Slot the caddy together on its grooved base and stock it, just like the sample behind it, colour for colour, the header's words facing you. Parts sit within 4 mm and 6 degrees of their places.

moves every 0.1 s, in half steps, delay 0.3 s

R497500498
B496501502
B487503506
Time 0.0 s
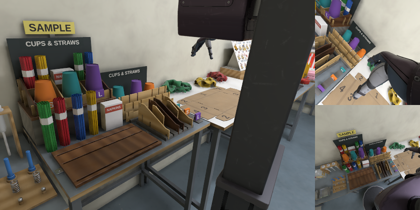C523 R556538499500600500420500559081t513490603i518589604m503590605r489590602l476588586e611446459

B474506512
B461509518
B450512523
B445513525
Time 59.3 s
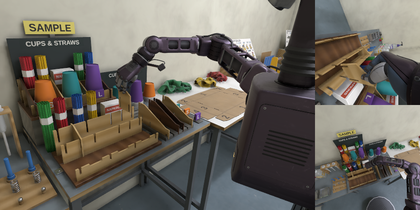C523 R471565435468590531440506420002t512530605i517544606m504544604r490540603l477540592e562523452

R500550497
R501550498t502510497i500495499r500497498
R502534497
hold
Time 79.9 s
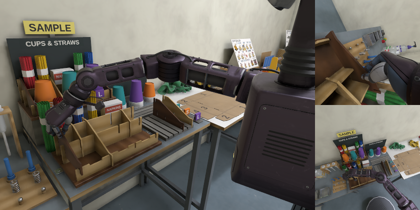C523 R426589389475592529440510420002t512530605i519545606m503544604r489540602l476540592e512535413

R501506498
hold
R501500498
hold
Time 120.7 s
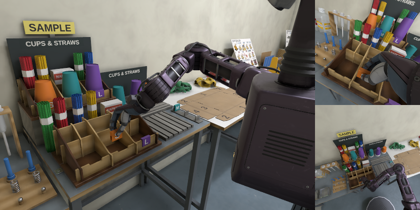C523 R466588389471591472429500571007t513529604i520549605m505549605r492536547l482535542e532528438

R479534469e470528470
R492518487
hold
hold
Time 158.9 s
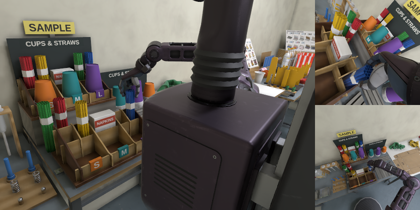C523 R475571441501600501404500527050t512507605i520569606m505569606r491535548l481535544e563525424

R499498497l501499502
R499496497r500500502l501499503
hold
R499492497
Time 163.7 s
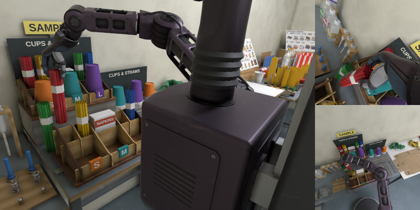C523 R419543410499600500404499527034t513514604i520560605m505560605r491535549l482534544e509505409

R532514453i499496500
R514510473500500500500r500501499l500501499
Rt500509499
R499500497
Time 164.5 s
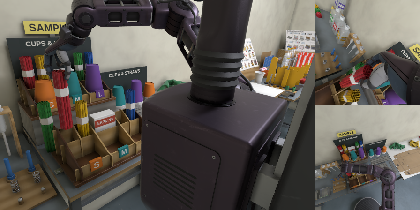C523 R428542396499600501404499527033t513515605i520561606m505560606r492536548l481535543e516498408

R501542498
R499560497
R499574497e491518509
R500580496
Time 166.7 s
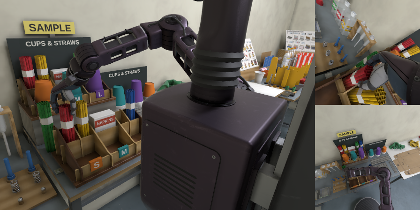C523 R428571396500600501404500527052t513506605i520571606m505571606r492535549l482535544e512508413

Rr500501503l501499502
R499496497r500500502l500500501
Rl500500501
R502484496l500500501
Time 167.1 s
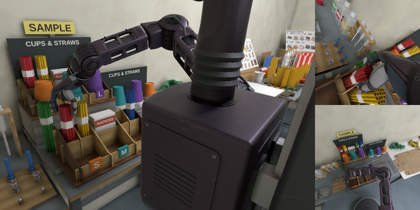C523 R429571396500600501404500527054t513506604i520573606m505572606r492534554l482533548e512508413

R502464496e508480492
R496450500e507476490
R484448502
R465458511
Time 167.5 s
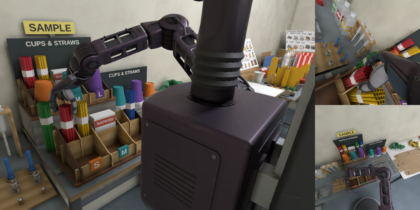C523 R429568396500600501404500527054t513506604i520573606m505572606r492534555l482533550e513507412

R441470520
R427492527
R424514528498500499500
R431528526
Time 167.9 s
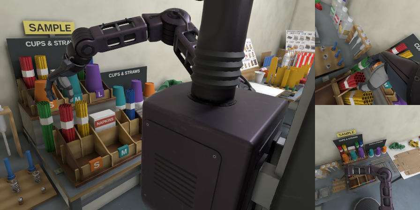C523 R424559398500600501404500527054t513506604i520573606m505572606r492534555l482533550e509506410

R443532525
R461524518e467528485
R483512508e484510491
hold
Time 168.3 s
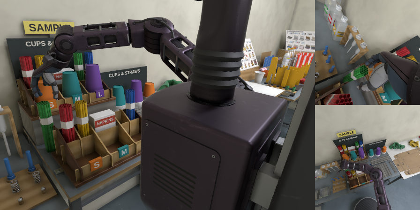C523 R409562404501600499404501527054t513506604i520573606m505572606r492534555l482533550e497515406

hold
hold
R501516498501500503500t500505500i500496500m500495500
R502534496
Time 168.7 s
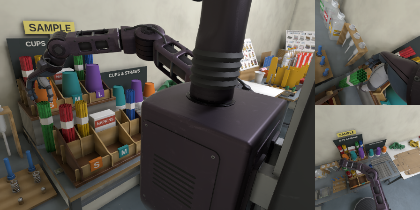C523 R406565406501600500404501527054t513506604i520573606m505572606r492534555l482533550e495516405

R502542496t500505500i500496500m500495500
R502536496t500504500i500496500m500495500
R499522497t500504500i500495500m500495500
Rt500504500i500495500m500494500
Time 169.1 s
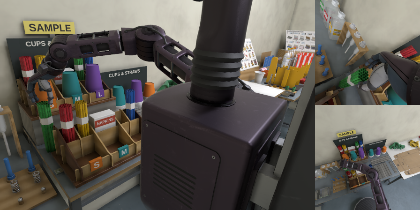C523 R406570406500600500404500527045t513511605i520569606m505568606r492534555l482533550e495518406

Rt500504500i500494500m500494500
Rt500501500i500494500m500497500
Rt500499500i500494500m500500499
Rt500503499i500498499m500498499
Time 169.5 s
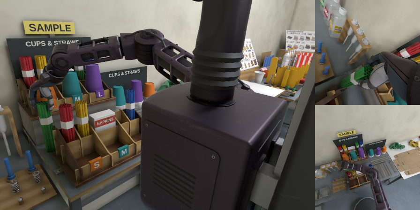C523 R406573406499600500404499527036t513514605i520563606m505562606r492534555l482533550e495519407

Rt501510499i500497499m500495499r500500499l501500499
R501496498t501508499i500499499m500496499r500500497l501500498
R502488496
R506466501t500507499i499497499l500500498
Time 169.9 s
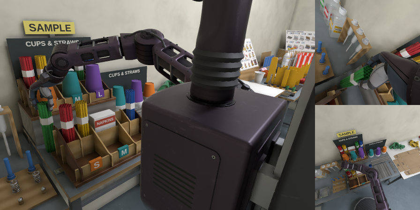C523 R406573406499600500404499527034t513514604i520560605m505560605r492534555l482533550e495519407

R514436508r500500498l500500498
R529414519t500508499r500500498e532458506
R545406531m500496499r500500498l500501498
R560408538r500501498
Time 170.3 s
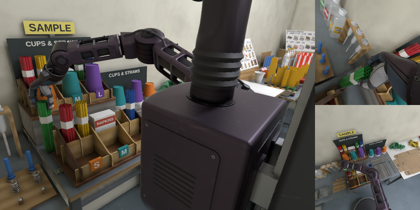C523 R406569407499600500404500527034t513514604i520561605m505560605r492534552l482533547e497517407

R569412542
R578422541t500509499i500496500l500501499
R586432538t500510499m500495499r500501498e581472525
R596446536l500501499e590476525
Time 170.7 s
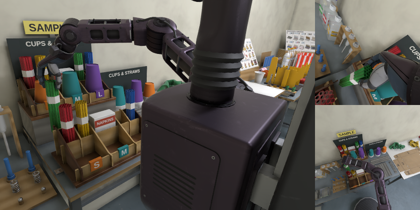C523 R416551414499600500404499527034t513514604i520561605m505560605r492535550l482534545e508509411

R603458535i499495499l500501499
R607470535
R609480535
R604494533
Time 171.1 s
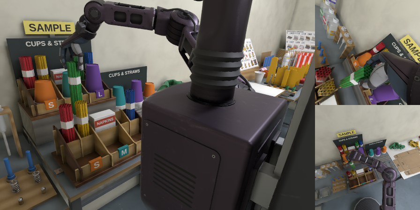C523 R437537423499600500404499527033t513515605i520561606m505560605r492536548l482535544e526504416

R597508528e595524514
R574526520e575526509
R547542512e551528509
R522540505
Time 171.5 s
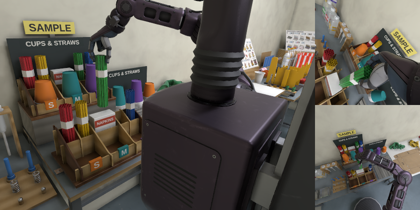C523 R456535429499600500404499527033t513515605i520560605m505560605r492536548l482535543e546508420

R506522501
hold
hold
R502506496503500499500
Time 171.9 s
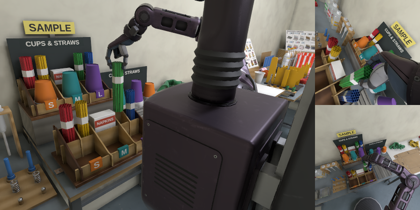C523 R465542432499600500404499527033t513515605i520560605m505560605r492536548l482535543e553512421

R502518496505500498500
R499540497
R499558497
R499574497
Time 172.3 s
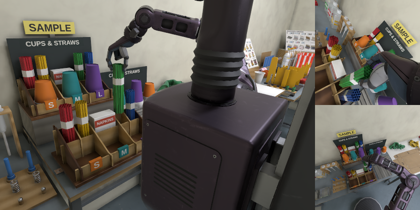C523 R465543432500600501404499527033t513515605i520560605m505560605r492536548l482535543e554513422

R499578497e508526508
R499578497e503526508
R499568497e501522507
R502552496
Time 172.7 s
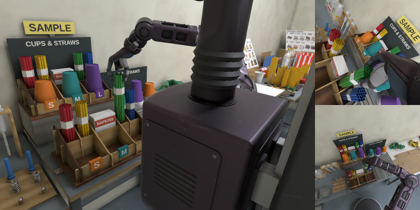C523 R465558432500600502404500527033t513515605i520560605m505560605r492536548l482535543e555518423

R502536496
R499518497
R499506497
hold
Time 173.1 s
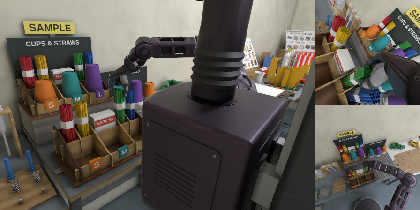C523 R465570432500600502404500527033t513515605i520560605m505560605r492536548l482535543e555522425

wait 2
Rt500505499i500498500m500497499
R499502497t501500500i500499500m500499500
Rt500498500i500502500m500502500
R499500497t500496500i500504500m500505500
Rt500491500i500512500m500513500r500500501l500500501
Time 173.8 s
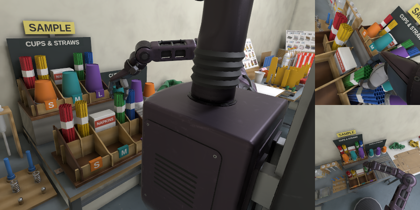C523 R465570432500600502404500527034t513514605i520560606m505560605r492536548l482535543e555522425

R500492500t500493500i500510500m500510500r500498503l501498503
R501474498t500497500r500498505l500499503
R499454497l501498503
R499436497r500500503l500499503
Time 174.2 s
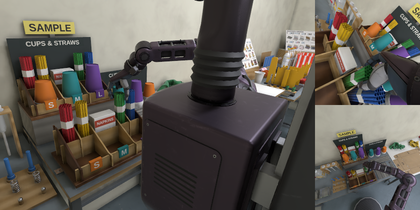C523 R465570432500600502404500527053t513506605i520571606m505572606r492534550l482534545e555522425

R499432497r500500503
R499456497r500500502
R499482497l500500501
Rr500500501
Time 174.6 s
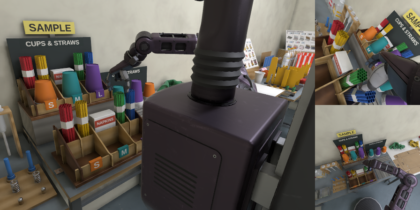C523 R465559432500600502404500527054t513506605i520572606m505572605r492534554l482533548e555519424

hold
hold
hold
hold
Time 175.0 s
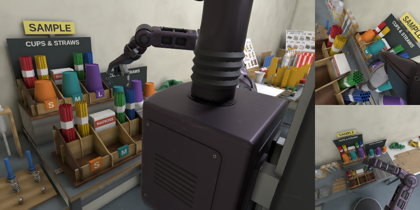C523 R465557432500600502404500527054t513506605i520572606m505572605r492534555l482533549e554518423

B500498501
B499492505
B499483510
B499474515
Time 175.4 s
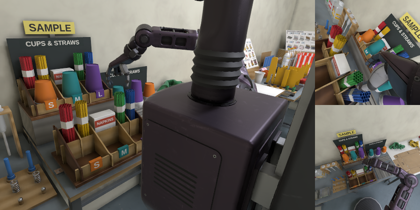C523 R465557432500600502404500527054t513506605i520572606m505572605r492534556l482533549e555518424

R504500502 B498466520
B498459525
B498453528
B498447531
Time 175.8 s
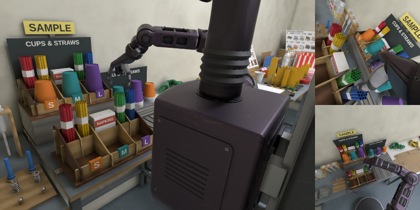C523 R467557436500600502403500523054t513506605i520572606m505572605r492534556l482533549e557518432

B497442534
B498438537
B498437538
B498437537
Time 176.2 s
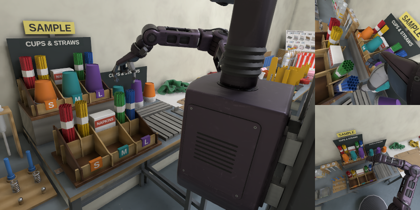C523 R471557447500600502401500513054t513506605i520572606m505572605r492534556l482533549e560518449

B498438537
B498440536
B498443534
B497447531
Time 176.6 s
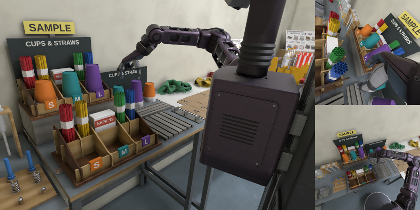C523 R474557460500600502400500502054t513506605i520572606m505572605r492534556l482533549e562518471

B498453528
B498461524
B499468519
B498476514
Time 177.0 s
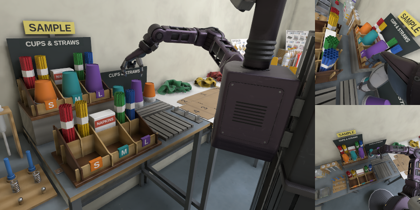C523 R475557469499600502400499495054t513506605i520572606m505572605r492534556l482533549e562518490

B499485509
B499494504
hold
hold
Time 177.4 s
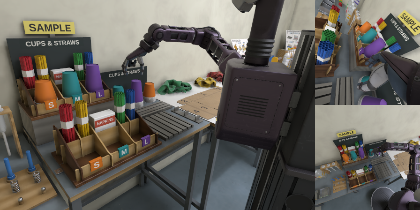C523 R475557474499600502401499490054t513506605i520572606m505572605r492534556l482533549e561518499

hold
hold
hold
hold
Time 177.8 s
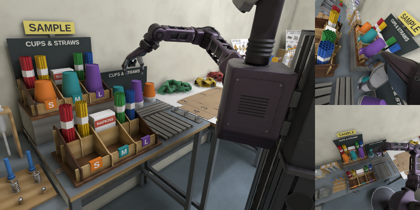C523 R475557474499600502401500490054t513506605i520572606m505572605r492534556l482533549e561518499

hold
R511496528t500489500i500511500m500511500
R521494561500502500500
R529494587500504500500
R532496595500504500500
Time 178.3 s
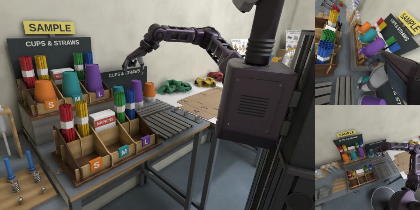C523 R475557474499600502401500490055t513506605i520573606m505573606r492534556l482533549e562518500

R530498599500504500500
R529504601499506499500e532518507
R526518598499506499500
R523530595500506500500
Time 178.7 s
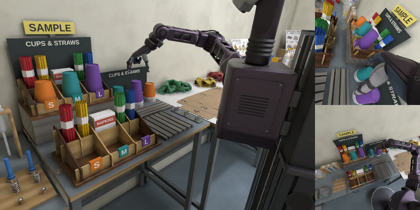C523 R481556492499600502400499492075t513495605i520583606m505583605r492534556l482533549e570524503

R519546591500506500500
R515554586500506500500
R512562584
R511564579500504500500
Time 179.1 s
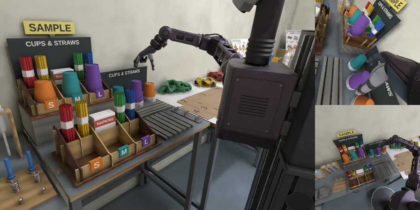C523 R486561513499600500400500496075t513495605i520583606m505583605r492534556l482533549e574528504

R512564578500506500500
R512564578e473516498
R512554567
R508542551503502500500
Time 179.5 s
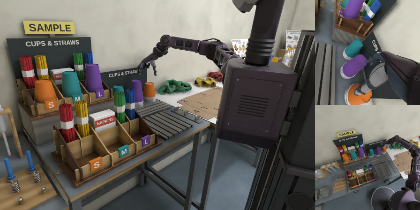C523 R489573530500600499400500499075t513495605i520583606m505583605r492534556l482533549e572534504

R504522527
R501506507
R501498499
hold
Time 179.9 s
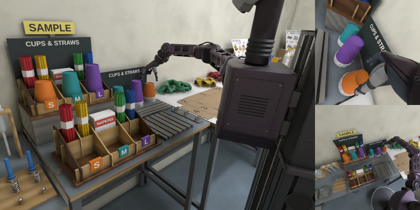C523 R491584543500600500400500501075t513495605i520583606m505583605r492534556l482533549e566536504

hold
R501518496t500504500i500496500m500495500
R501536496
R500544497t500504500i500496500m500495500
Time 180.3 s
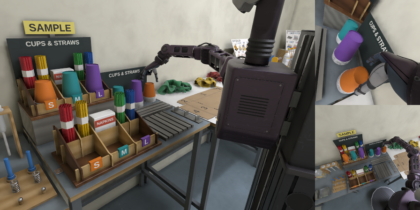C523 R491584544500600500400500502075t513495605i520583606m505583605r492534556l482533549e566536504

R501540499t500503500i500497500m500495500
R500524497t500504500i500497500m500495500
Ri500497500m500495500
R500498497t500503500i500497500m500495500
